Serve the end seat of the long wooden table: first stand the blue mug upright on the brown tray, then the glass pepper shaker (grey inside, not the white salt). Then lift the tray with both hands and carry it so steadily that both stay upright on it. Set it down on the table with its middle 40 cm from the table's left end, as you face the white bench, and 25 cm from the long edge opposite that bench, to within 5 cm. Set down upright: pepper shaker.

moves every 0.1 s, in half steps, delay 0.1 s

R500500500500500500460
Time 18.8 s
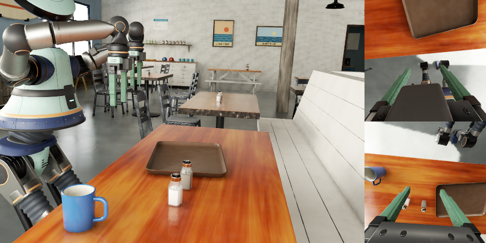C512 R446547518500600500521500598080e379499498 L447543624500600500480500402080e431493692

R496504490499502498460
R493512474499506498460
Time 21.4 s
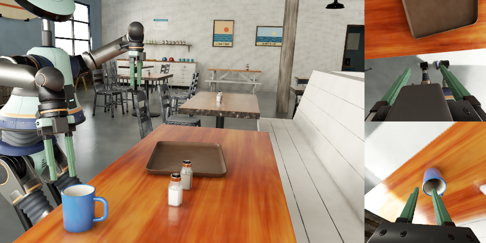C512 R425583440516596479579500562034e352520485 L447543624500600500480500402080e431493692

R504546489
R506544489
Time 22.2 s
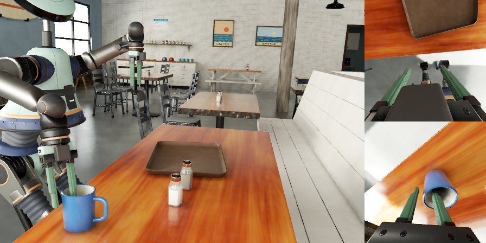C512 R427598437516596479579500562034e358523486 L447543623500600500480500402080e431493692

R499500498500500500466
hold
R500500500
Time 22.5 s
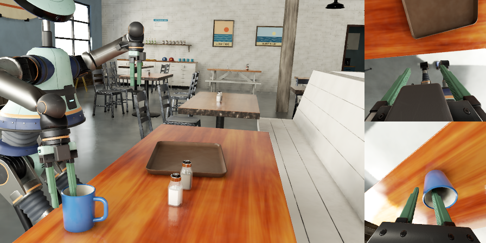C512 R427598437516596479579500562032e358523486 L447543624500600500480500402080e431493692

hold
hold
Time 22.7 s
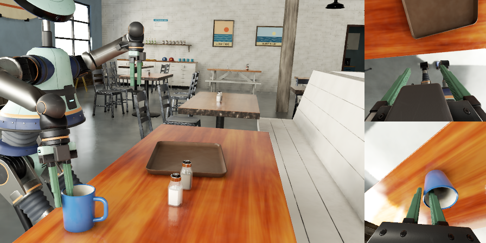C512 R427598437516596479579500562010e358523486 L447543624500600500480500402080e431493692

hold
R497498500
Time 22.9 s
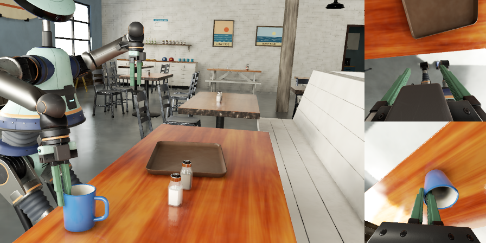C512 R427598437517596479579500562007e358523486 L447543624500600500480500402080e431493692

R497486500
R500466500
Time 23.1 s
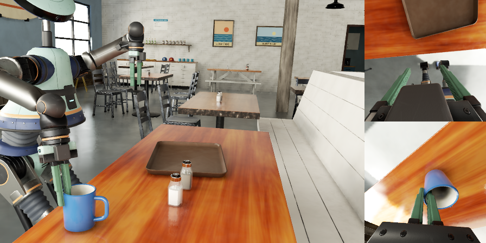C512 R427598437516596479579500561007e358523486 L448543624500600500480500402080e431493692

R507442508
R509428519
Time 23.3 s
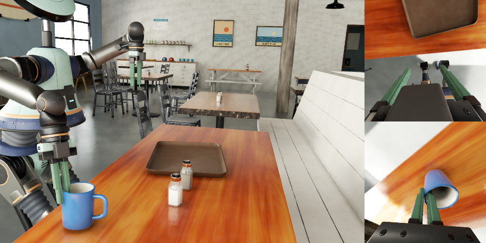C512 R427595437516597479579501562007e358522485 L448543623500600500480500402080e431493692

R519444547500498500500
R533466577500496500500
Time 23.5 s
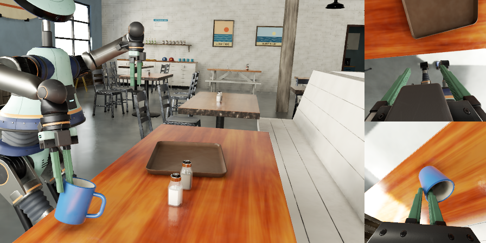C512 R428587439516596479579500562014e356520485 L448543624500600500480500402080e431493692

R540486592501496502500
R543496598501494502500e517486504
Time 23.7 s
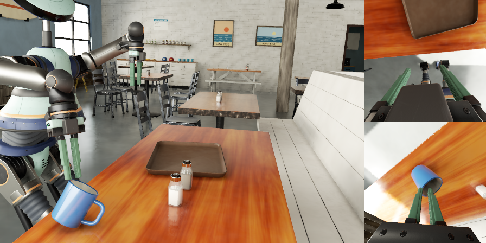C512 R433583450517596479578500563014e356519485 L448543624500600500480500402080e431493692

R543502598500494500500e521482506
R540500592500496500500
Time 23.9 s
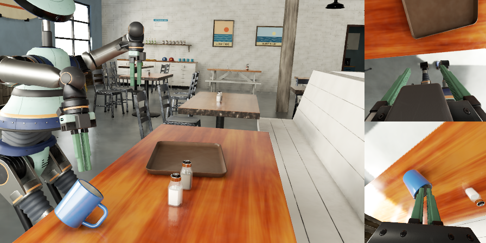C512 R436582457517597480577500564002e357518486 L447543623500600500480500402080e431493692

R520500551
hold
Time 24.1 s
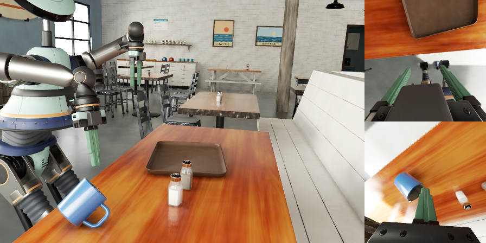C512 R441582468517596480575501566000e360516487 L447543624500600500480500402080e431493692

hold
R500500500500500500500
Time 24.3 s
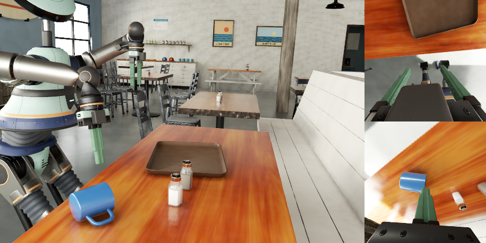C512 R441582470517596480575501566000e361516487 L448543624500600500480500402080e431493692

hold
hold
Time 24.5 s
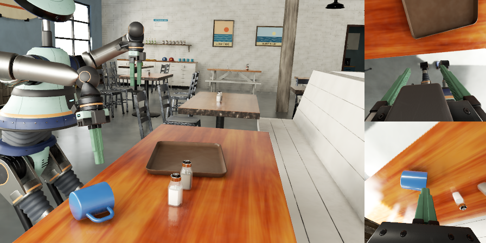C512 R441582470517596480575500566000e361516487 L447543624500600500480500402080e431493692

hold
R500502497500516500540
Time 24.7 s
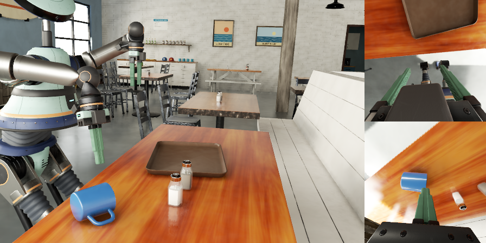C512 R441582470517596480575501566000e361516487 L447543624500600500480500402080e431493692

R502502493498532501540
R502504490497546500540
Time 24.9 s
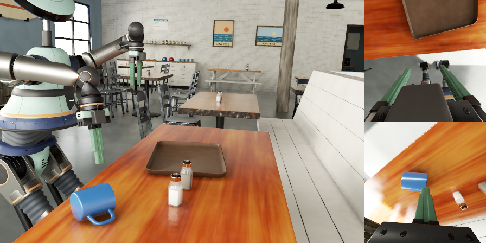C512 R441582470516596479578500562000e361516487 L447543624500600500480500402080e431493692

R501506489497554500540
R502506487497560500540
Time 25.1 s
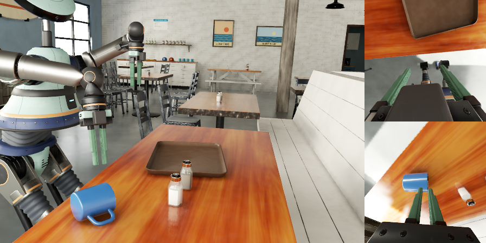C512 R442583468512596475588501548018e364515488 L448543624500600500480500402080e431493692

R502504487497562500540
R501506489497562500540
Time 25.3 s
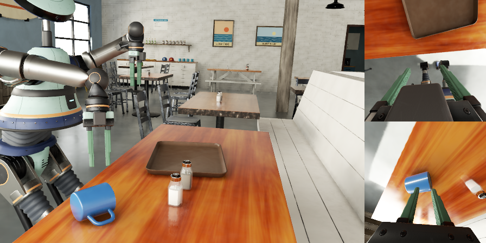C512 R442583467506596472596502527036e368515489 L447543624500600500480500402080e431493692

R501506489497562500535
R501506492497562500500e544496520
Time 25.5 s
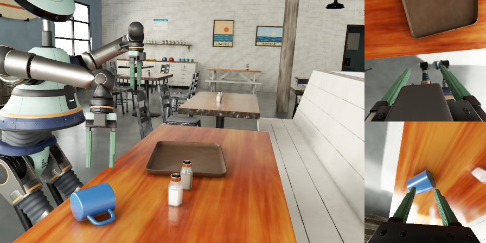C512 R442584466500596470600502504054e372515490 L447543624500600500480500402080e431493692

R501506492497562500500
R499508493497562500500
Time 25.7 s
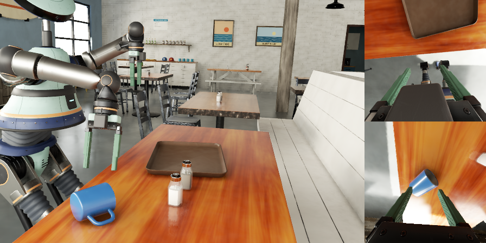C512 R442585465493595470598502480072e377515493 L448543623500600500480500402080e431493692

R498508494497562500500
R499508496497562500500
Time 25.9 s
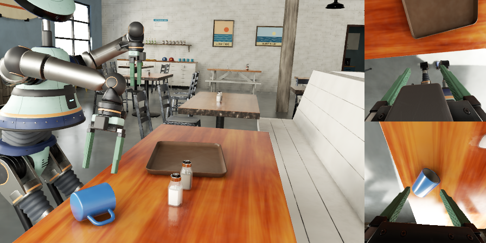C512 R442585464486595472591501458080e382515495 L447543624500600500480500402080e431493692

R499514493497558500500
R497532487500538500500
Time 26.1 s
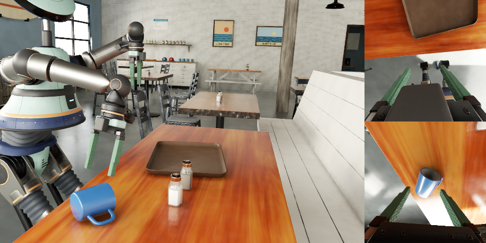C512 R442586463479595475578501437080e387517498 L447543624500600500480500402080e431493692

R493550482500516500500
R491548484
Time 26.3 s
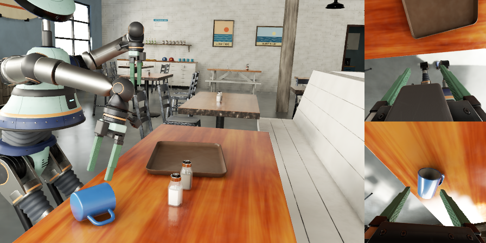C512 R441589462475595479567500425080e391520500 L448543624500600500480500402080e431493692

R492538488
R496520495
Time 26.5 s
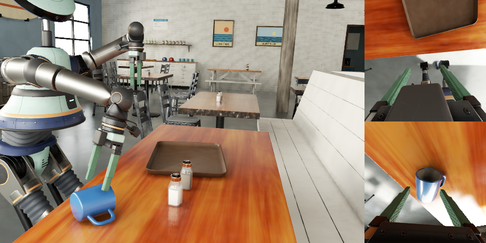C512 R440595460475594479565500424080e391523500 L447543623500600500480500402080e431493692

hold
R500500500
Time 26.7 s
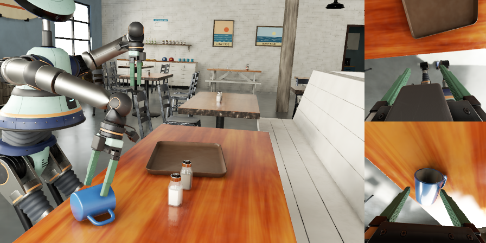C512 R440598460475594479566500425080e391525500 L448543624500600500480500402080e431493692

hold
hold
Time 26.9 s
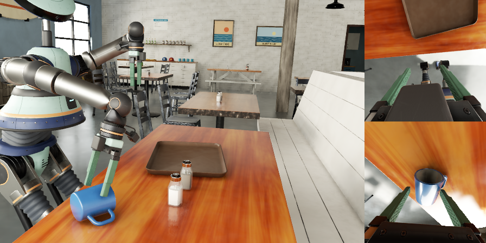C512 R440597460475594479566500425080e391525500 L447543624500600500480500402080e431493692

R502504496
R502506493
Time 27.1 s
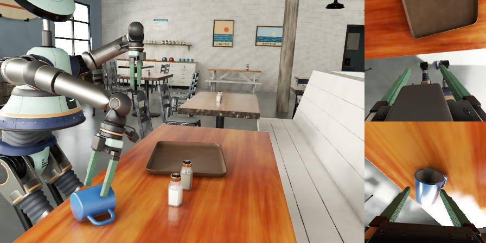C512 R440598460475594478566500425080e391525500 L448543624500600500480500402080e431493692

R503508495
R503510495
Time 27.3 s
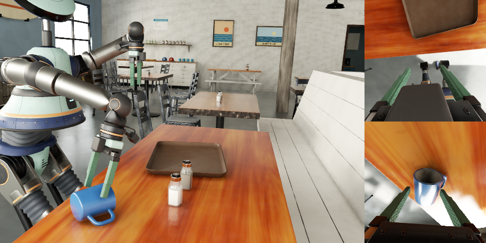C512 R440598459475594479566500425080e392525501 L448543624500600500480500402080e431493692

R500510494
R498510494
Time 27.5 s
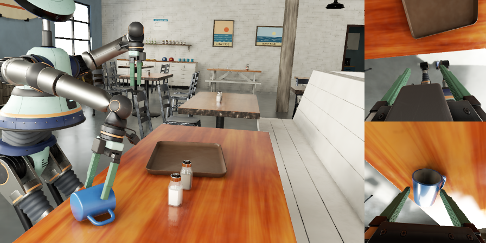C512 R440599458475595479566500425080e393526502 L447543624500600500480500402080e431493692

R499510496
R499512498
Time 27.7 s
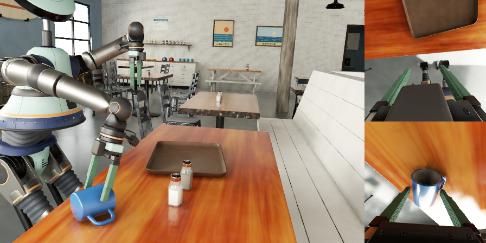C512 R440600458475594479566500425080e393527502 L447543624500600500480500402080e431493692

R497510497
R496510495
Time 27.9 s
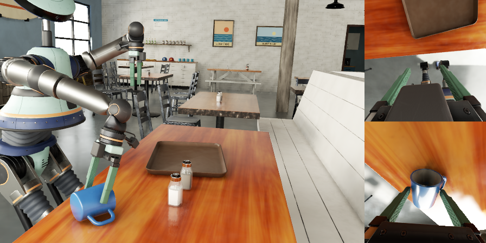C512 R440602457475595479566500425080e393528502 L448543624500600500480500402080e431493692

R497512497
R497512497
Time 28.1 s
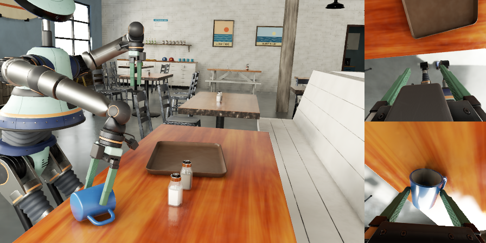C512 R440603457475594478566500425080e393529502 L447543624500600500480500402080e431493692

R497512497
R499510498
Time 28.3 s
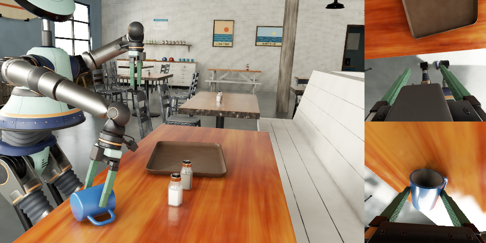C512 R439604457475594478566500425080e393529502 L447543624500600500480500402080e431493692

R497510497
R497512497
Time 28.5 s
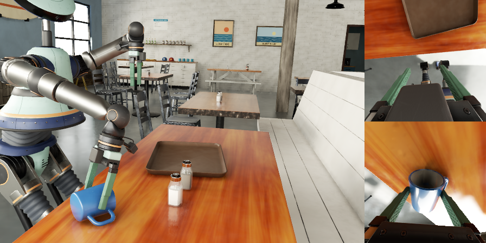C512 R439605456475594478566500425080e393530502 L447543624500600500480500402080e431493692

R497512497
R499510498
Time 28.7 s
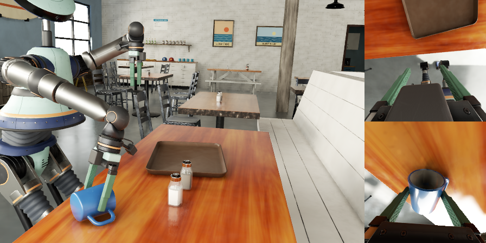C512 R439606456475594478566500425080e393531502 L447543624500600500480500402080e431493692

R499508498
R499506498
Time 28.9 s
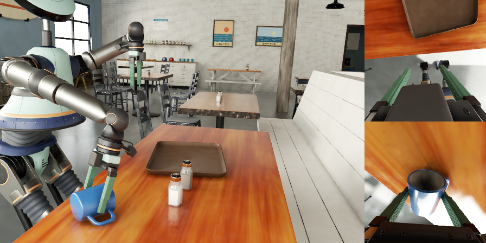C512 R438607456475594478566500425080e393532502 L447543624500600500480500402080e431493692

hold
hold
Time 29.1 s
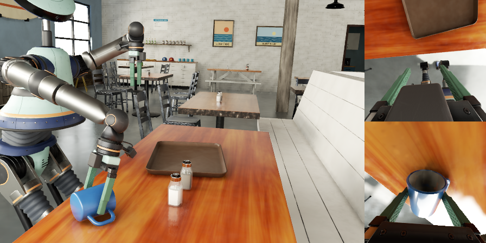C512 R438608456475594478566500425080e393532503 L447543624500600500480500402080e431493692

R500500500500500500460
R500500500500500500460
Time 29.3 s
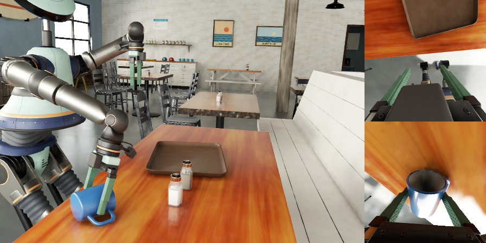C512 R438608456475594478566500425080e393532503 L447543624500600500480500402080e431493692

R500500500500500500490
R498490501500500500490
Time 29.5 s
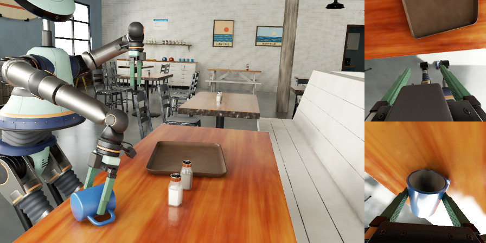C512 R438608456475594478566500425079e393532503 L447543624500600500480500402080e431493692

R495476504500500500490
R494452505
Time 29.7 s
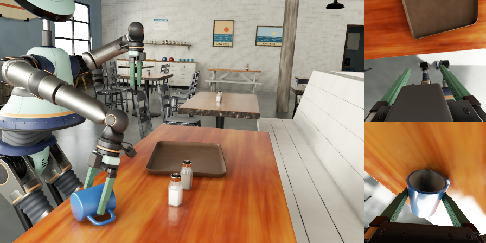C512 R438608456475595479566500425079e393531502 L448543623500600500480500402080e431493692

R494432511
R499422527
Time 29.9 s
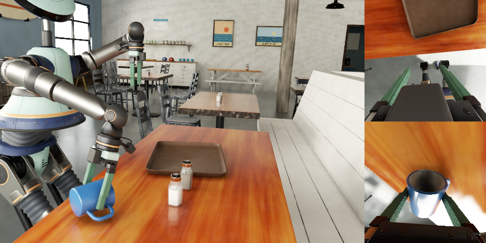C512 R437601457475595478566500425079e389525499 L448543623500600500480500402080e431493692

R508428546502500499500
R520448560508498491500e481460490
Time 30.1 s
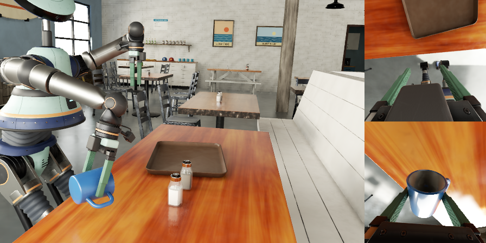C512 R437595459476595479566500425079e387522498 L448543623500600500480500402080e431493692

R528474566518498481500
R534492573523498478500
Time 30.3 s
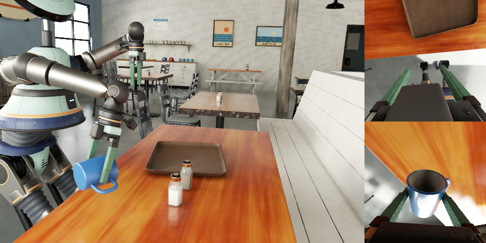C512 R439589466479596481566500425079e385518496 L448543623500600500480500402080e431493692

R542496585524498476500
R547496594523498478500
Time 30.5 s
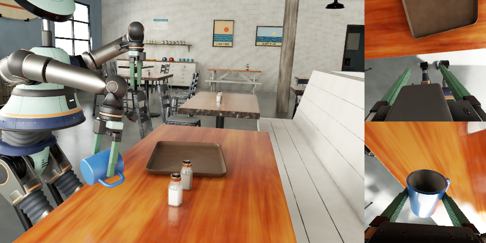C512 R443589473487599489567500426079e382517495 L447543623500600500480500402080e431493692

R547496597523498478500
R547498597523498478500
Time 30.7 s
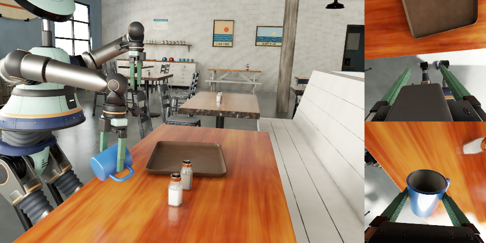C512 R448588483496600497568501426079e381517494 L448543623500600500480500402080e431493692

R546496593523498480500
R546496593523498480500e505502503
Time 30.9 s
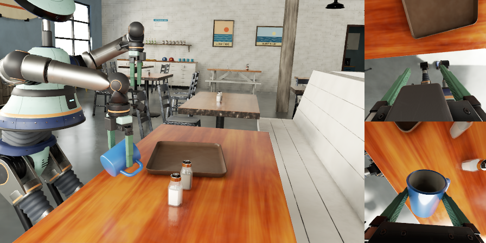C512 R453589494504600506568501427079e380518494 L448543623500600500480500402080e431493692

R547496594523498478500
R546494595522498476500
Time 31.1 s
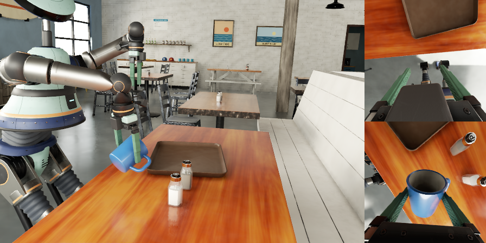C512 R458588504511598514569503428079e381519494 L448543623500600500480500402080e431493692

R546494595523498478500
R546494595523498478500
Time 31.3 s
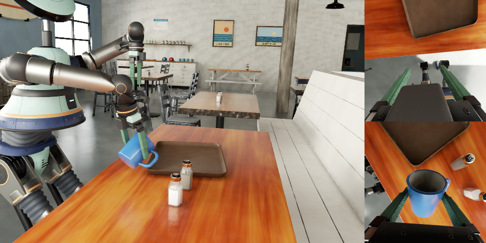C512 R464588515520595523570502428079e382520494 L448543623500600500480500402080e431493692

R544494594523498478500
R544492594523498478500
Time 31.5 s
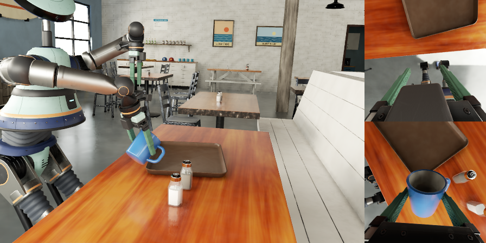C512 R469588525527591531571503429079e383522495 L448543623500600500480500402080e431493692

R546492593521498479500e523512514
R547492594521498479500
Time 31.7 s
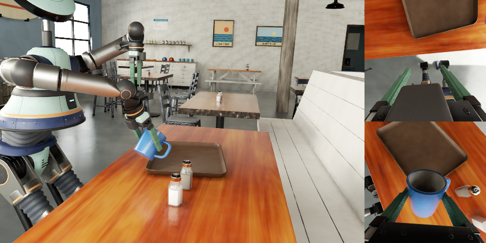C512 R474587535535586539571503430079e385524496 L448543623500600500480500402080e431493692

R546492593522498476500
R543492592522498476500
